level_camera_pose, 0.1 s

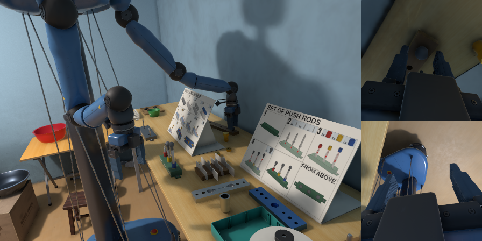R -198 377 735, 0 100 0, -54 0 -84, 94. L 253 524 1427, 0 100 0, -64 0 -77, 46. Base. Camera 573, -3 31 95, 100 10 0
R451594434500600500446500416094 L563631607500600500436500423046 B500500500

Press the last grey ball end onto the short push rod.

L563634607500600500436500423041
